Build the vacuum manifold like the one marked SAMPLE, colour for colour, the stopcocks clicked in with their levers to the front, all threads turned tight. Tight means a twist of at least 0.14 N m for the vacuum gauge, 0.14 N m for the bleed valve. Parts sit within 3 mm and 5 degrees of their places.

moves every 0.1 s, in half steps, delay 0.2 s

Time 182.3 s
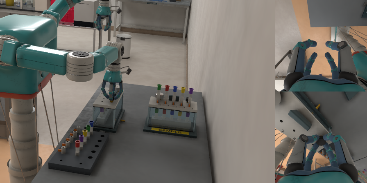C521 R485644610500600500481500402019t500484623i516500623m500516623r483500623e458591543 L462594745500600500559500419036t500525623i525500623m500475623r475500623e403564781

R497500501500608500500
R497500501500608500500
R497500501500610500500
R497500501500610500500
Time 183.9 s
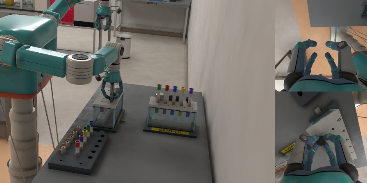C521 R484644610500600500493500600019t500484623i516500623m500516623r483500623e458593543 L462594745500600500559500419036t500525623i525500623m500475623r475500623e403564781

Rt500504498i494500497m500494497r506500497
R500500500500496500500t500499500i501500500m500501500r499500500
Rt500498500i502500500m500502500r498500500
R500500500500494500500t500497500i503500500m500503500r497500500
R500502500500486500500t500496500i504500500m500504500r496500500
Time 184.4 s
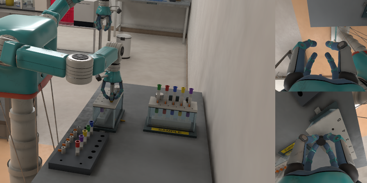C521 R484644610500600500492500600022t500482623i518500624m500518623r482500623e458593543 L462594745500600500559500419036t500525623i525500623m500475623r475500623e403564781

R498500499500474500500r497500500
R497498501500444500500i503500500
R497498501500412500500
R499498502500396500500
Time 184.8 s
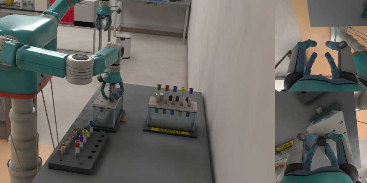C521 R485645610500600500477500597030t500478623i521500624m500522623r478500623e458593543 L462594745500600500559500419036t500525623i525500623m500475623r475500623e403564781

R500496500500394500500t500499500
R498496499500394500500
R498498499500394500500
R498498499500394500500r499500500
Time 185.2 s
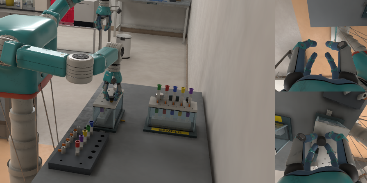C521 R485645610500600500417500556031t500478623i523500624m500522623r478500623e458593543 L462594745500600500559500419036t500525623i525500623m500475623r475500623e403564781

R498496499500394500500
R497496501500392500500
R497498501500392500500
R500498500499394502500
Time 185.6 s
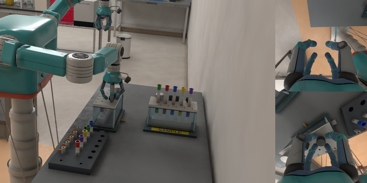C521 R485645610500600500402500481032t500477623i523500624m500522623r477500623e458592543 L462594745500600500559500419036t500525623i525500623m500475623r475500623e403564781

R500498500499394502500
R497496501500392500500
R497496501500392500500
R498498499500394500500
